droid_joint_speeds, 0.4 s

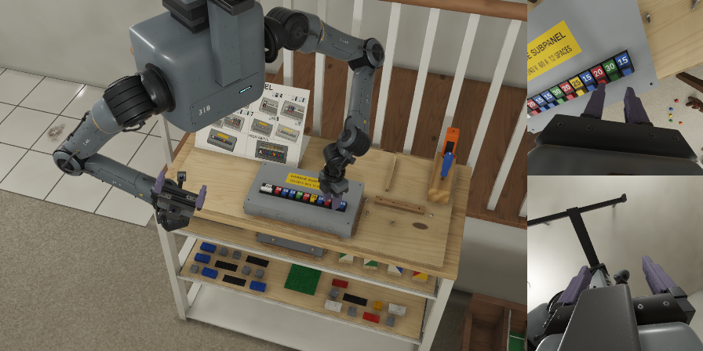R joints -43 23 -21 130 44 73 143, 240 -246 582, 38 0 92, 73 62 -31, 94. L joints 12 60 -62 113 -56 -45 26, 229 285 126, -1 0 -100, 100 -5 -1, 35. Torso joints 716. Base. Camera 1145 -676 1625, -56 41 -72, 62 78 -3

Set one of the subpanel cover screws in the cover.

[0.00, 0.00, 0.00, 0.00, 0.00, 0.00, 0.00, 0.00, 0.16, 0.33, -0.03, -0.31, 0.22, 0.53, -1.52, 0.74, 0.000, 0.000, 0.000, 0.000]
